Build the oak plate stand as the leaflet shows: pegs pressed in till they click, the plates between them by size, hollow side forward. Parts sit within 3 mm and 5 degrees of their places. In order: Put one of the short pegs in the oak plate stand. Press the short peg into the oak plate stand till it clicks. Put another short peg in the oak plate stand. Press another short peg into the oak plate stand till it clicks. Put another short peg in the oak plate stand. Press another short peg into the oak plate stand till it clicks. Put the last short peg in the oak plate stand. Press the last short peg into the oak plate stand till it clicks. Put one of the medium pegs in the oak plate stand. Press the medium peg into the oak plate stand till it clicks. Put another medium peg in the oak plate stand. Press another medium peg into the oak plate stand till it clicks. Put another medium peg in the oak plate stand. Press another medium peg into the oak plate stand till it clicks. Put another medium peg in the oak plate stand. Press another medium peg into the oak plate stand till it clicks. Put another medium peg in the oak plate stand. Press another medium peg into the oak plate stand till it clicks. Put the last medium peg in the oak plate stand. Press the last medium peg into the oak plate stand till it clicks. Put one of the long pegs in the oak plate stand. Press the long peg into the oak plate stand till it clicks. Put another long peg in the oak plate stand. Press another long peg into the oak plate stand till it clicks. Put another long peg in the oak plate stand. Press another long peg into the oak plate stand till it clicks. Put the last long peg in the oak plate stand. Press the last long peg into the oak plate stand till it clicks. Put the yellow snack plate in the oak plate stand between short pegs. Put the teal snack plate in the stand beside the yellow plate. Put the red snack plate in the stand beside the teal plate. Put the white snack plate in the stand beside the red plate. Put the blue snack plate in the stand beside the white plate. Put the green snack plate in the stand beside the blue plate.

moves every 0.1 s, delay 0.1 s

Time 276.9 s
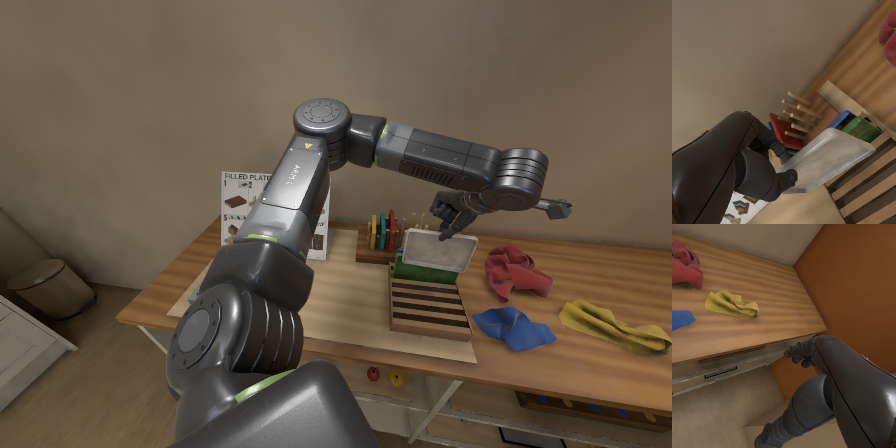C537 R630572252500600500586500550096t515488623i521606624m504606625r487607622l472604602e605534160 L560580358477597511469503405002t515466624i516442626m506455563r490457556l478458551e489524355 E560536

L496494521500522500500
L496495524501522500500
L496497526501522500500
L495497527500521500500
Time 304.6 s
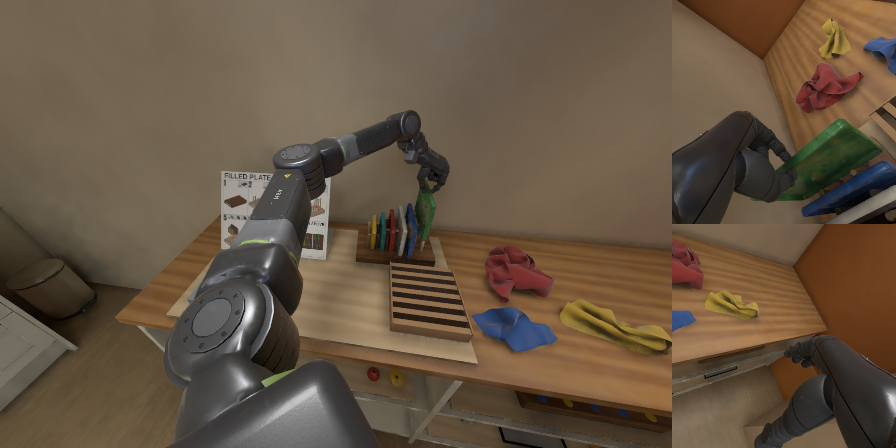C537 R630571252500600500586500550096t515488623i521606624m504606625r487607622l472604602e605534160 L569583408508597521401505515002t515465624i516441625m506455562r490457556l478458551e478545361 E560536

L500542498e497513501
L500538498
L500529498
L499519498t500491497i501509497
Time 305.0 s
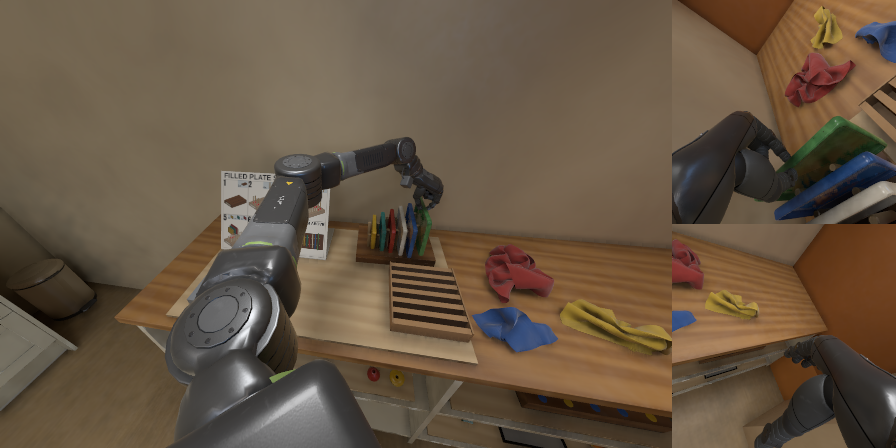C537 R630571252500600500586500550096t515488623i521606624m504606625r487607622l472604602e605534160 L569599408508597521401505515002t515465624i516441625m506455562r490457556l478458551e477550361 E560536

L499509498t500497499i500503499
L499503498t500501500i500499500
Lt500501500i500499500
Lt501502500i500498500
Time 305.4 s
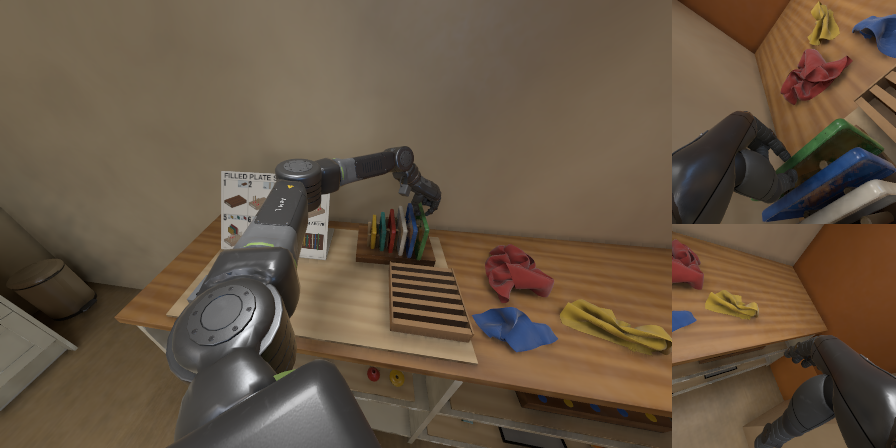C537 R630571252500600500586500550096t515488623i521606624m504606625r487607622l472604602e605534160 L569602408508597521401505515005t515467624i516440625m506455562r490457556l478458551e477552361 E560536

Li500498500
Lt500502500
Lt500501500
L500494499t500505500i500495500m500500502r500501502l500501501
L500484499t500511500i500489500m500501505r500502504l500501503
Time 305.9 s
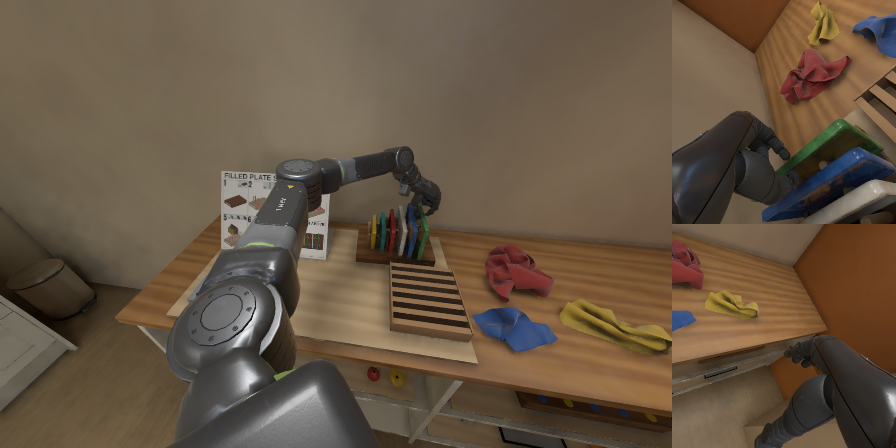C537 R630571252500600500586500550096t515488623i521606624m504606625r487607622l472604602e605534160 L569601408508597521401505515011t515471624i516435625m506455564r490458557l478459552e477551361 E560536

L497470496t500516500i500484500m500503506r500501503l500501503
L493458492t500515500i500486500m500501508r500501506l501501505
L483459482m500500506l500501503
L472471469m500499505r500500504l500500503e458489497
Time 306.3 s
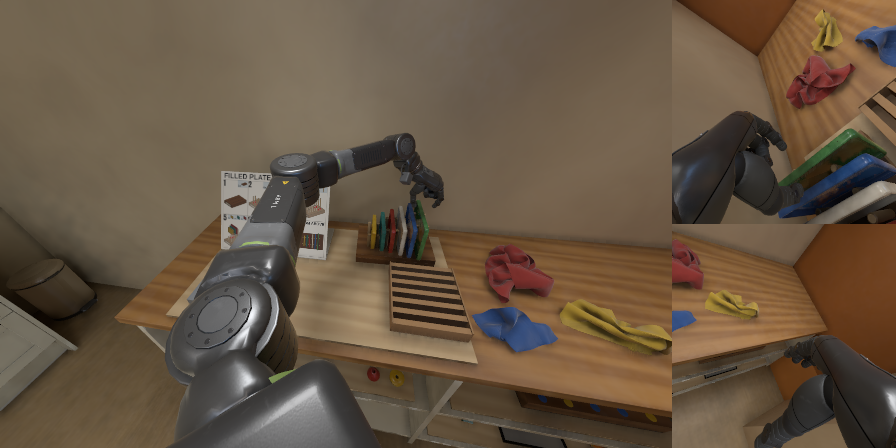C537 R630571252500600500586500550096t515488623i521606624m504606625r487607622l472604602e605534160 L566588405508597521401505515033t515487624i516420625m506457572r490459563l478460556e473547361 E560536

L462485459i499498500r500500502l500500502
L458491455r500500502
L458492454l501500501
L459493455t500500501r500501501l501500501
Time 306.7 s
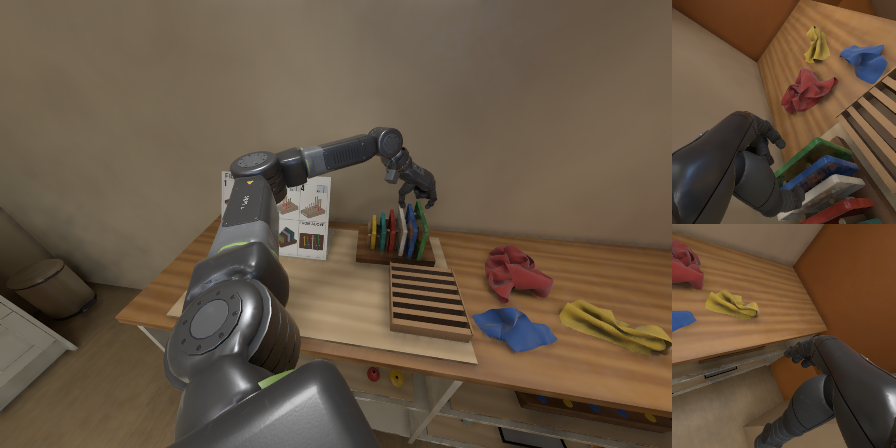C537 R630572252500600500586500550096t515488623i521606624m504606625r487607622l472604602e606534160 L552584389508597522401505515036t515488624i515418625m506457574r490459565l478460558e452548359 E560536

L465493460
L473495469l500501501
L483496480
L492498491
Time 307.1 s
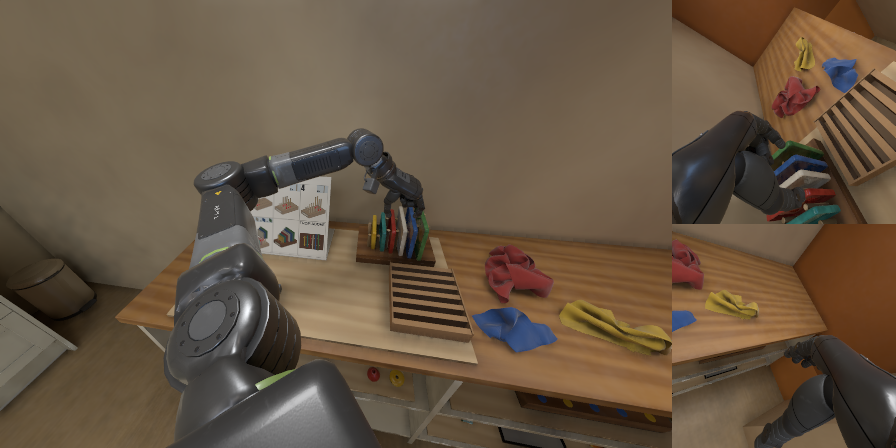C537 R630572252500600500586500550096t515488623i521606624m504606625r487607622l472604602e606534161 L541583378508597522401505515036t515488625i515418625m506457574r490460566l479461559e440551355 E560536

hold
L500499499
hold
hold
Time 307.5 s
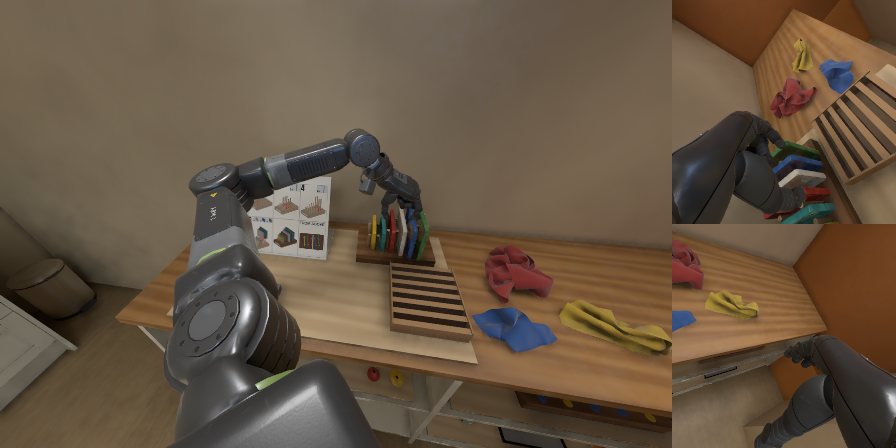C537 R630572252500600500586500550096t515488623i521606624m504606625r487607622l472604602e606534160 L540582377508597521401505515036t515488625i515418625m506457574r490460566l479461560e439551354 E560536

hold
hold
hold
hold
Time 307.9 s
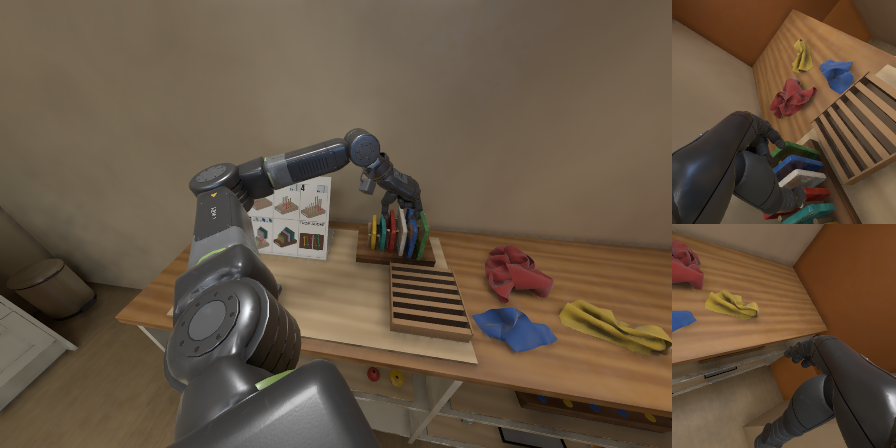C537 R630572252500600500586500550096t515488623i521606624m504606625r487607622l472604602e606534160 L540582377508597521401505515036t515488625i515418625m506457574r490460566l479461560e439551354 E560536

hold
hold
hold
hold
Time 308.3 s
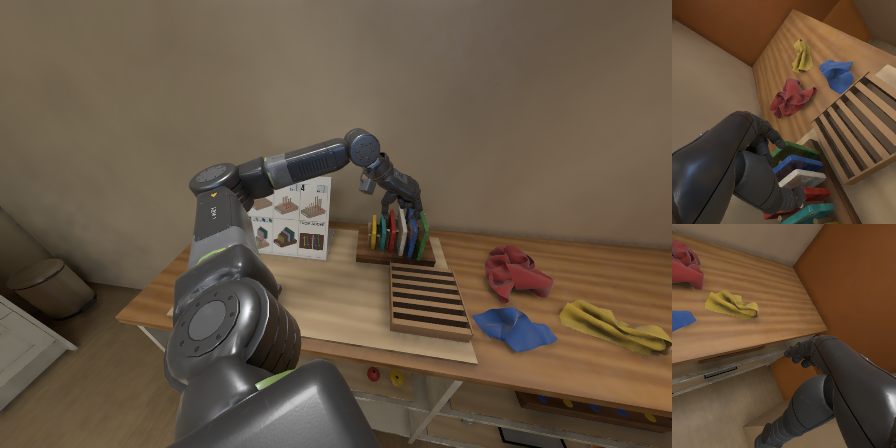C537 R630572252500600500586500550096t515488623i521606624m504606625r487607622l472604602e606534160 L540582377508597521401505515036t515488625i515418625m506457574r490460566l479461560e439551354 E560536

done
